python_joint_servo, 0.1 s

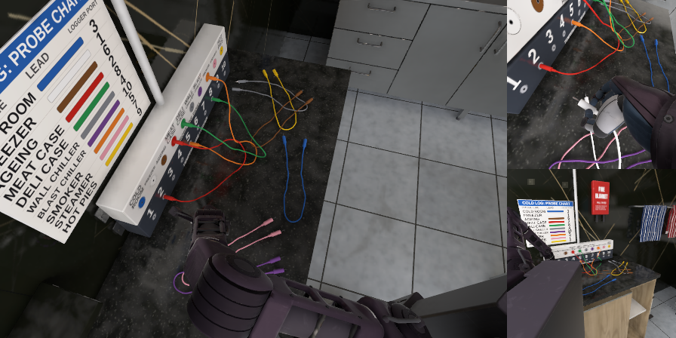R joints 136 35 113 106 -113 -14 36, 211 -617 103, 49 -17 -85, -81 -45 -38, 1, tips 16 28 90, 16 47 91, 5 38 52, -8 36 47, -19 35 43. Torso joints 736. Base. Camera 245 -289 903, -28 -41 -87, -79 61 -3
arm.servo_j([2.372, 0.603, 1.971, 1.846, -1.974, -0.253, 0.621])
arm.gripper.move(0.001)
arm.move_thumb(0.016, 0.028, 0.090)
arm.move_index(0.016, 0.047, 0.091)
arm.move_middle(0.005, 0.038, 0.052)
arm.move_ring(-0.008, 0.036, 0.047)
arm.move_little(-0.019, 0.035, 0.043)
torso.move(0.736)
base.move(0.000, 0.000, 0.000)

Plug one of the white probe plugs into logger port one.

arm.servo_j([2.267, 0.729, 2.033, 1.604, -2.013, -0.368, 0.627])
arm.gripper.move(0.000)
arm.move_thumb(0.018, 0.042, 0.083)
arm.move_index(0.019, 0.034, 0.083)
arm.move_little(-0.018, 0.036, 0.043)
